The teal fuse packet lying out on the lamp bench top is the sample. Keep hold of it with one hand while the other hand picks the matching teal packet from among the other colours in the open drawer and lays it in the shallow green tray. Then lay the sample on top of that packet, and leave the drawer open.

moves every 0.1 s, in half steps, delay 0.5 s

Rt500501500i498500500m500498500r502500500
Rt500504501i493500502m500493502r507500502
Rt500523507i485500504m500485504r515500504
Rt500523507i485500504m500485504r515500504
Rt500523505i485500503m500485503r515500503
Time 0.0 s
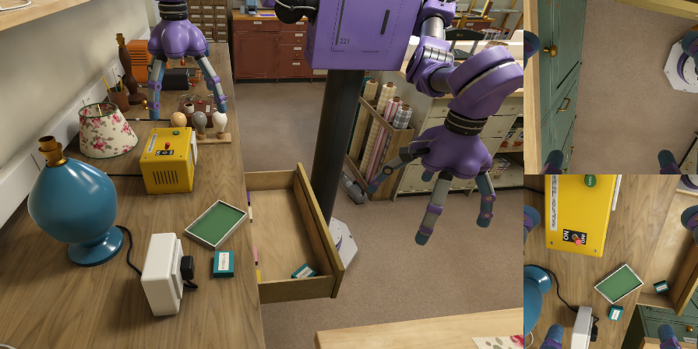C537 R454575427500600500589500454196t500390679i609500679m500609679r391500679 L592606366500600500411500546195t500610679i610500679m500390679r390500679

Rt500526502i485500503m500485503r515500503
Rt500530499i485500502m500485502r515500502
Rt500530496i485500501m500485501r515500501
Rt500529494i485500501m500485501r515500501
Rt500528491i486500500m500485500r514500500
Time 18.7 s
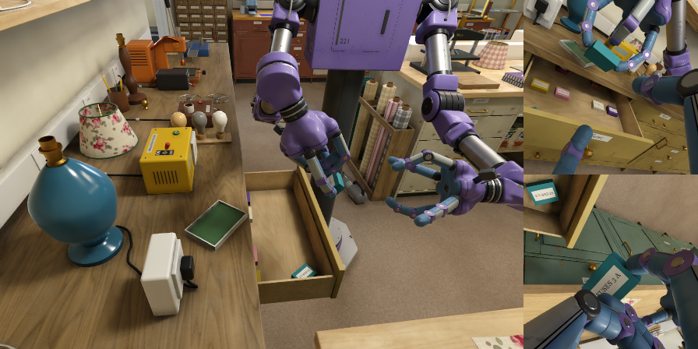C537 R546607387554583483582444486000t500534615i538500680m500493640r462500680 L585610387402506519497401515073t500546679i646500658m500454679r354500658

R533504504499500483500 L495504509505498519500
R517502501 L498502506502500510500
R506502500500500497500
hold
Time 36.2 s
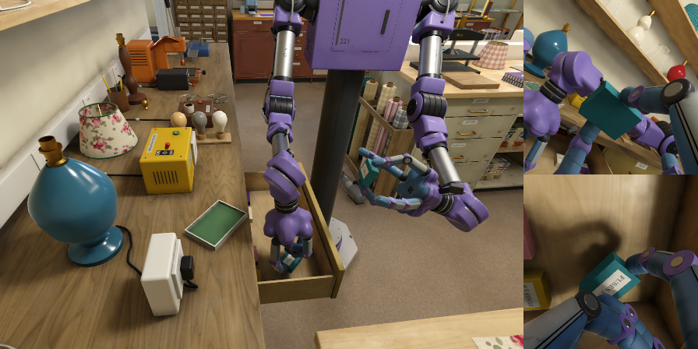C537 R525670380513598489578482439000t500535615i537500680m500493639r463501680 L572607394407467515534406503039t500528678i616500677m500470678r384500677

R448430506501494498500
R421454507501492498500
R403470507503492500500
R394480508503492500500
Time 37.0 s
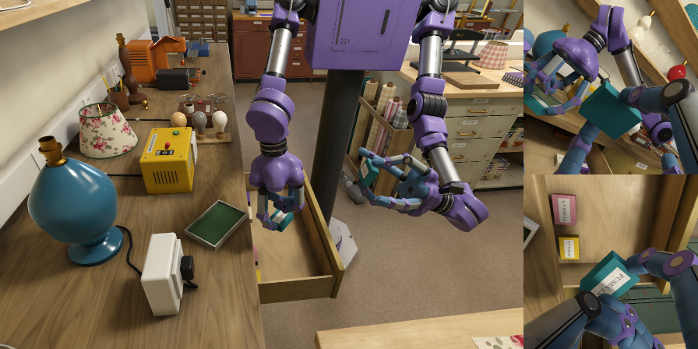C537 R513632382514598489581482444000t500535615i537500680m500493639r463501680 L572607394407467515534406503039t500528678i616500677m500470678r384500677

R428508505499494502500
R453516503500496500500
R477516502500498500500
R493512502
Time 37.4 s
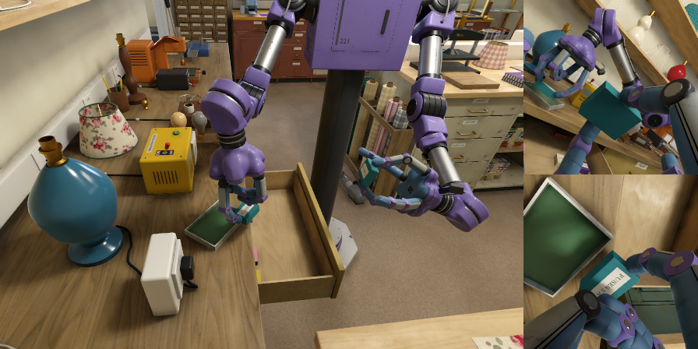C537 R491628384515598491584483449000t500535615i537500680m500493639r463501680 L571607394407467515534406503039t500528678i616500677m500470678r384500677

hold
hold
hold
R500506500
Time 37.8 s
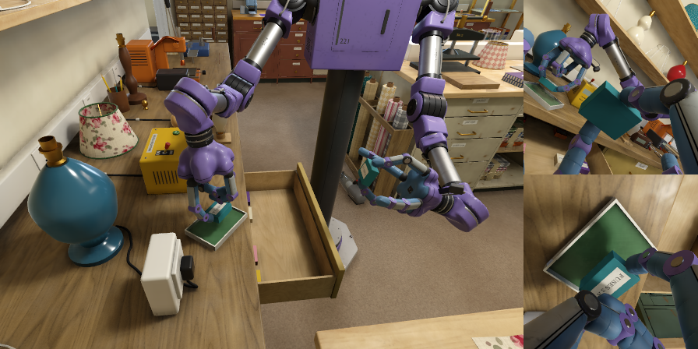C537 R475629385516598492586482452000t500535615i537500680m500493639r463501680 L571607394407467515534406503039t500528678i616500677m500470678r384500677

R500516500499502502500
R502526501499504502500
R500528503499504502500
R500526500
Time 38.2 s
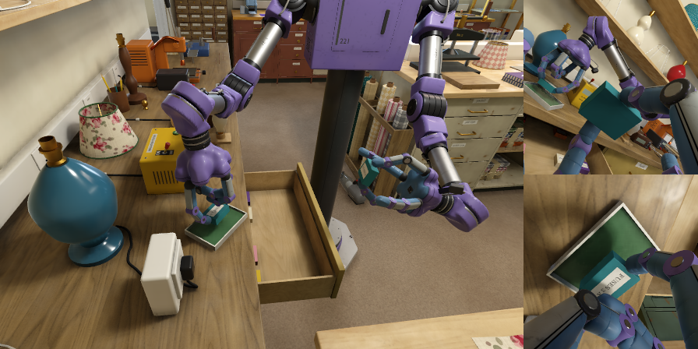C537 R474630385515598492586483452000t500535615i537500680m500493639r463501680 L571607394407467515534406503039t500528678i616500677m500470678r384500677

R500520500
R503512500
R503506500
hold
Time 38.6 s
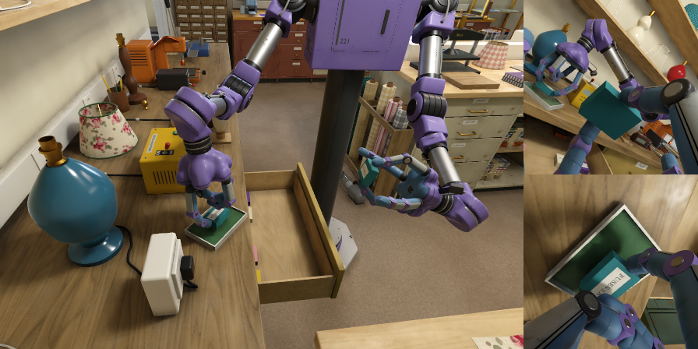C537 R474634385515599491585483451000t500535615i537500680m500493639r463501680 L572607394407467515534406503039t500528678i616500677m500470678r384500677

hold
hold
R500502500t500500507i505500499r495500499
hold
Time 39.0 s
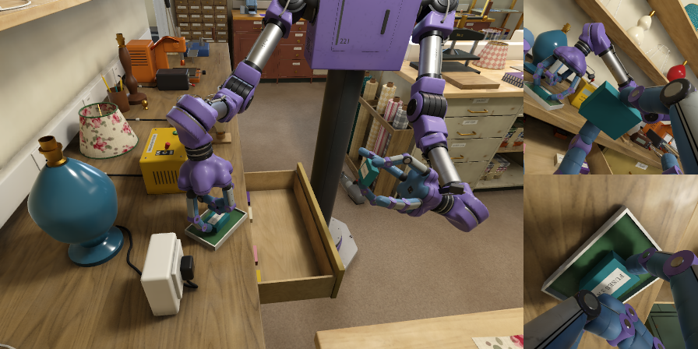C537 R474638385514599491585483451000t500535615i537500680m500493639r463501680 L572607394407467515534406503039t500528678i616500677m500470678r384500677

Rt500499504i505500499r495500499
Ri507500500r493500500
Ri508500500r493500500
Rt500499505r494499500
hold
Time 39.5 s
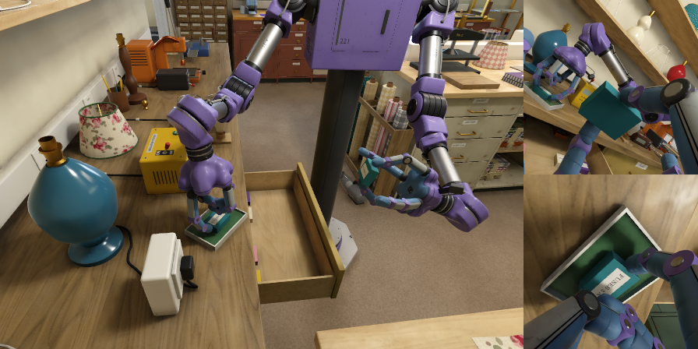C537 R475638385514599491585483451000t500535615i538499680m500493639r462501680 L572607394407467515534406503039t500528678i616500677m500470678r384500677

Rt500500506
Rt500500507
Ri501501500
hold
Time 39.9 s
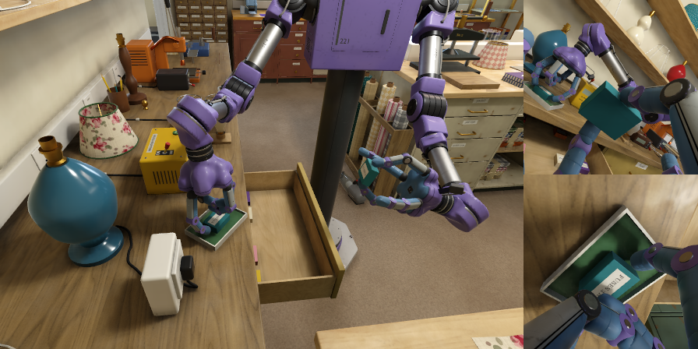C537 R475638385514599491585483451000t500535615i546499679m500493639r454501679 L572607394407467515534406503039t500528678i616500677m500470678r384500677

Rt500498504m500494492
Lm501529484
R500496500
R500488500t500499505m500495491
R500470500500500497500 L500500500502500501500
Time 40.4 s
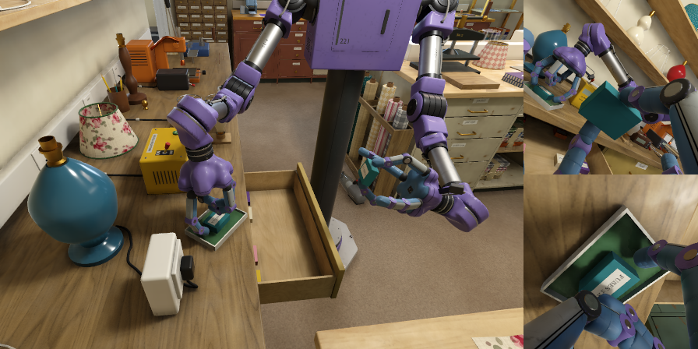C537 R475638385514599491585483451000t500535615i550500679m500493639r451500679 L572607394407467515534406503039t500528678i616500677m500470678r384500677

R502448501500498494500t500500506m500495491 L500498497505500504500
R516434503497494487500t500500507 L500498497506498505500
R537432505495490481500 L501500496508496506500
R561438505495488475500 L500500497508496506500
R583450504496488471500t500498504m500494492 L500500494508496506500
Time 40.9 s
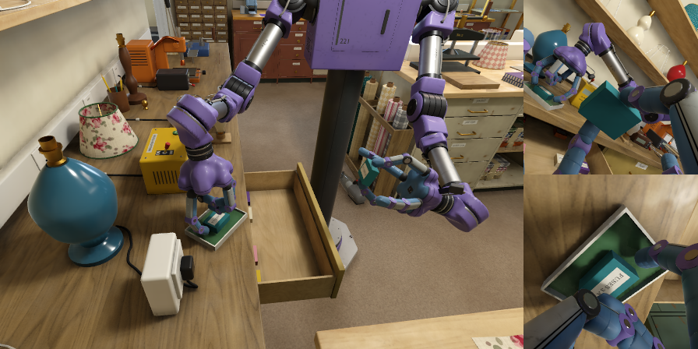C537 R475637385514599491585483451000t500534614i550500679m500493639r451500679 L572607394407467515534406503039t500528678i616500677m501470678r384500677

R594458506497486469500 L500498494506498508500
R599460507496486471500 L500498497506498508500
R600460505494486469500t500499505 L500498497509496508500
R601462504496484468500m500495492 L500500497509496508500
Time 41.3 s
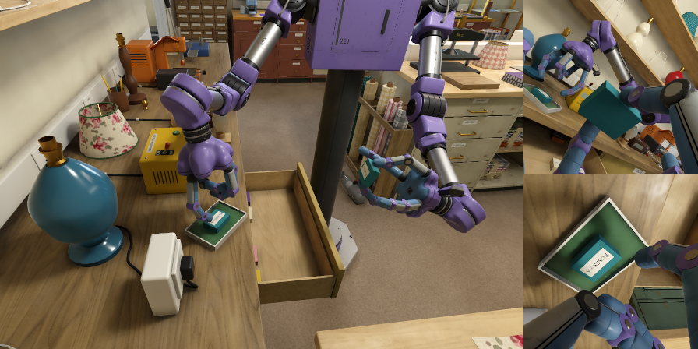C537 R479625386523597489585475454000t500535615i550500679m500493639r451500679 L572607393408463512537407500039t500528678i616500677m501470678r384500677

R600462505496484468500t500500506m500495491 L500500494508496506500
R601462504496486468500t500500507 L500498494508496506500m499529484
R600460505494486469500 L500498497508496506500
R601462504494486469500 L500500497505498507500
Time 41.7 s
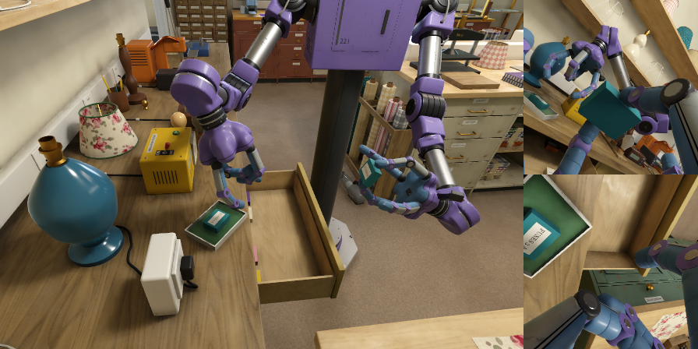C537 R498615387542590489582457463000t500534614i550500679m500493639r451500679 L572606392410458509542409496039t500528678i616500677m501470678r384500677

R598464504494486469500t500499504m500494492 L500500497503498505500
R598466504494486469500 L498500499503498503500
R593474505495486472500
R582490501495488475500t500499505
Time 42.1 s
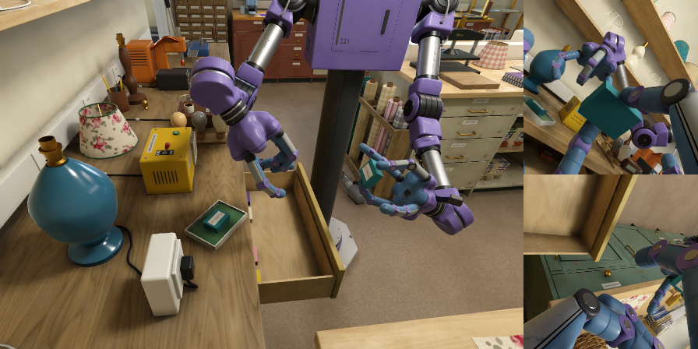C537 R519606389562578491574439474000t500535615i550500679m500493639r451500679 L572606391412453503547412492039t500528678i616500677m501470678r384500677

R561502502497492479500
R536506501499494486500t500499506m500495491
R516506500t500500507
Rm500495492
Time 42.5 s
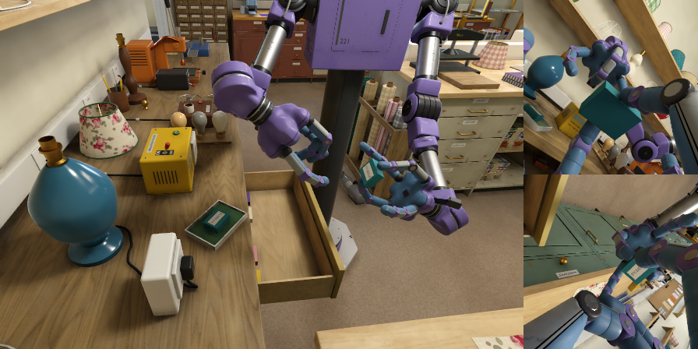C537 R541598390577563496562423483000t500535615i550500679m500493639r451500679 L572606390414450500550414490039t500528678i616500677m500470678r384500677

hold
Rt500498504
R500500500
hold
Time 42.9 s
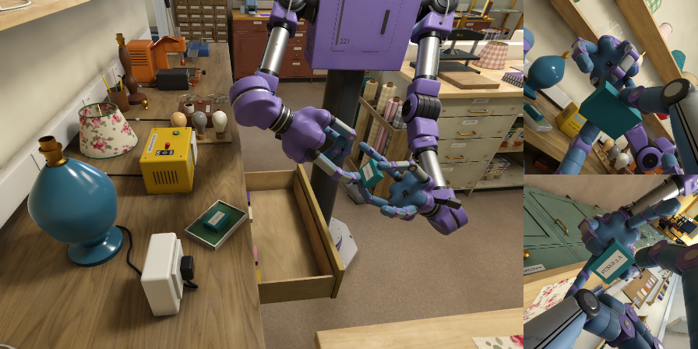C537 R555596391586551500551415489000t500535615i550500679m500493639r451500679 L572606390414450500550414490039t500528678i616500677m500470678r384500677

R507504501t500499505
R516510500
R531520500t500500507
R543526499
R547526500
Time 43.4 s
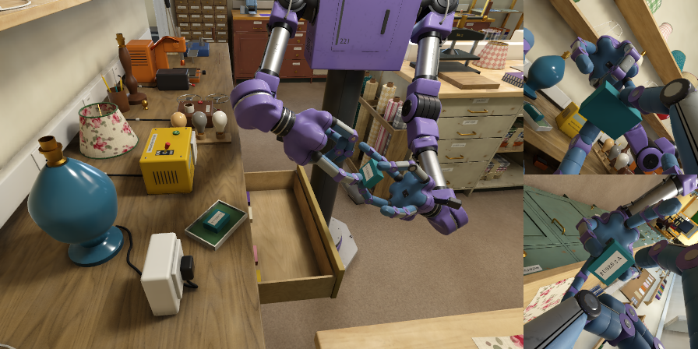C537 R556597390586551500550414489000t500534614i550500679m500493639r451500679 L572606390414450500550414490039t500528678i616500677m500470678r384500677

R540522499
R524516499t500498504
R513508500
hold
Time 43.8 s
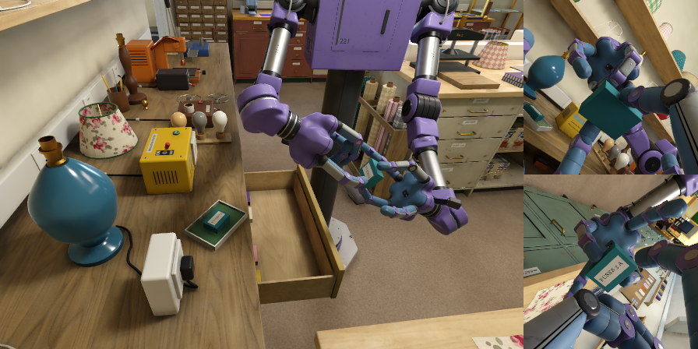C537 R560600391586550500550414489000t500535615i550500679m500493639r451500679 L572606390414450500550414490039t500528678i616500677m500470678r384500677

Rt500499505
Rt500500506
hold
Rt500500507
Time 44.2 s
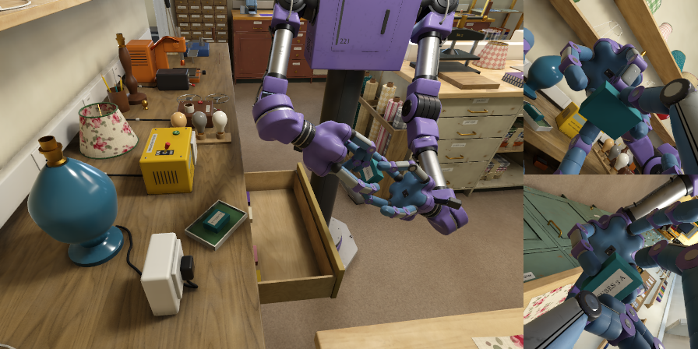C537 R567604390586551500550414489000t500535615i550500679m500493639r451500679 L572606390414450500550414490039t500528678i616500677m500470678r384500677

Ri495500501r505500501
hold
Rt500498504i494500501r506500501
Ri493500500r508500500
Ri492500499r508500499
Rt500499505i492500499r508500499
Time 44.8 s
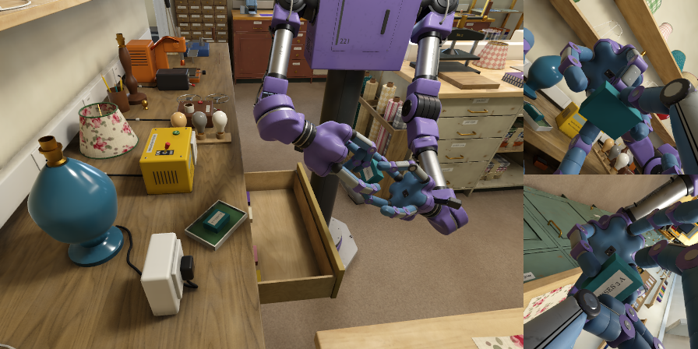C537 R567604391586551500550414489000t500535615i550500679m500493639r451500679 L572606390414450500550414490039t500528678i616500677m500470678r384500677

Ri494500499r505500499
Rt500500507i492499499r505500499
Ri491499497r507500497
Ri489499496r509500496
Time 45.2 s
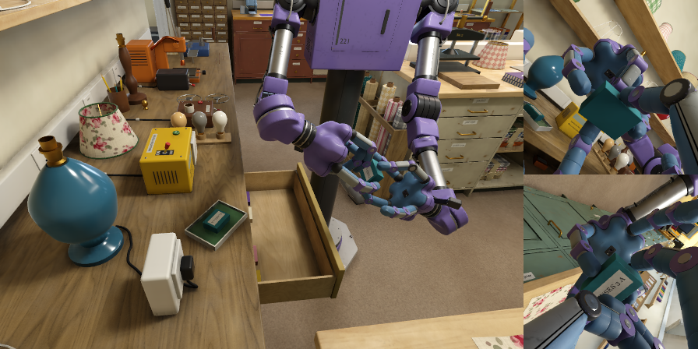C537 R567604391586551500550414489000t500535614i543500680m500493639r457500680 L572606390414450500550414490039t500528678i616500677m500470678r384500677

Ri488499496r511500496 L500498500
Rt500498504r511500496
Ri488500496
Lt500486493m499523488
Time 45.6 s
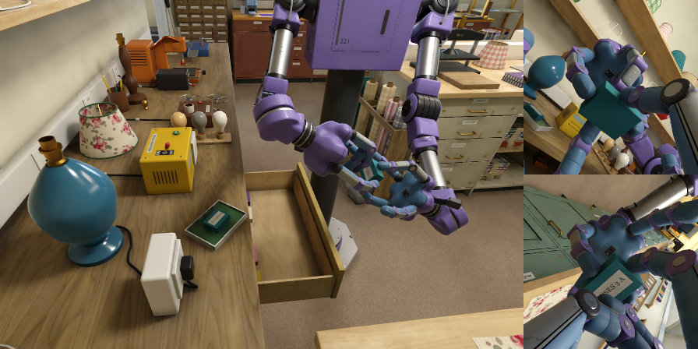C537 R567604391586551500550414489000t500535615i539500680m500493639r462500680 L572606390414450500550414490039t500528678i616500677m500470678r384500677

L500500500t500495498m500508497
Lt500501500m500499500
Lt500503500m500497500
Lt500505500m500496500
Lt500512500i515500492m500489500r486500493
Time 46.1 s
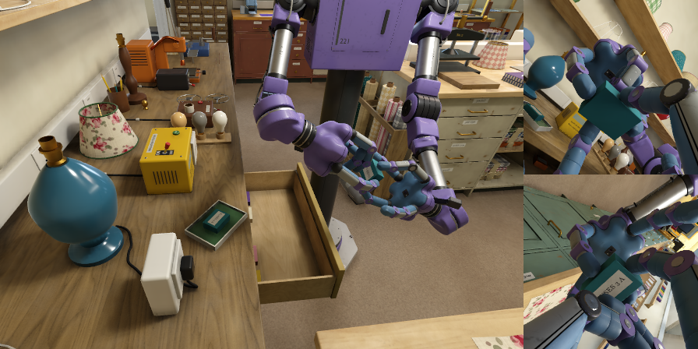C537 R567604391586551500550414489000t500534614i538500680m500493639r463500679 L572606390413450500550414490039t500528678i616500677m500470678r384500677

Lt500510500i517500491r480500489
Li520500487m500494500r480500488
Li516500489r485500489
Li513500490r490500492
Lr493500494
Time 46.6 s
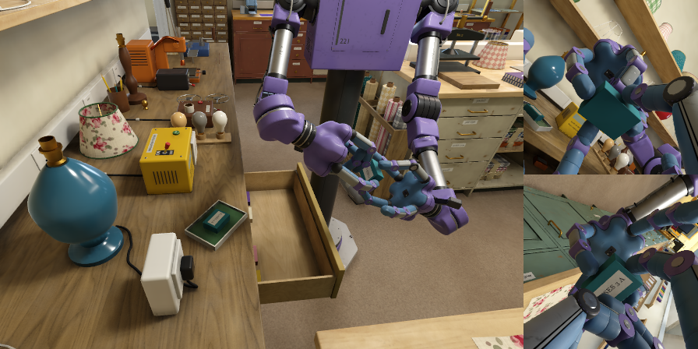C537 R567604391586551500550414489000t500534614i538500680m500492639r463500679 L572606390414450500550414490048t500533678i616500677m500465679r384500677

R494496500
R484492500500500503500 Li503500497
R459484499502502507500 Li504500496
R436478499503504513500 Lr499500499
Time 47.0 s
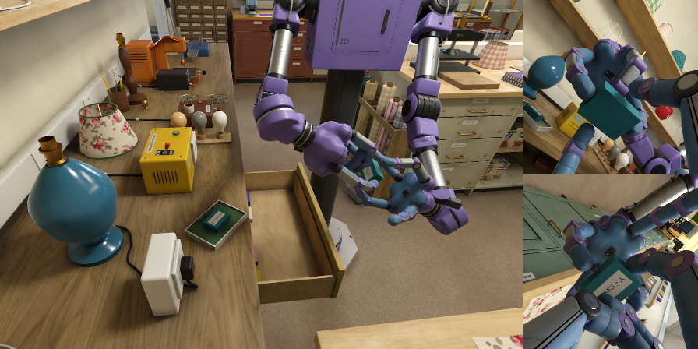C537 R567604391586551500550414489000t500534614i538500680m500493639r463500679 L572606390414450500550414490064t500542678i641500662m500458679r360500663

R416486497505506519500
R406498497507508526500 Li505500496
R397512495507510532500
R396520494506512534500 Li502500498
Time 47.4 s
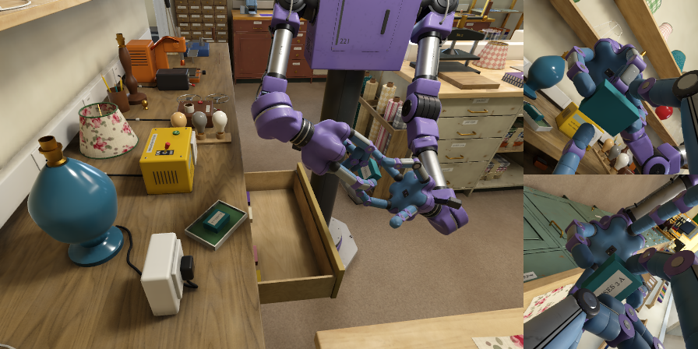C537 R565603391586552500552415489000t500534614i538500680m500492639r463500679 L572606390414450500550414490064t500542678i643500660m500458679r355500658

R396526494507512535500
R396526494507512535500
R396526494507512535500
R396526494507512535500
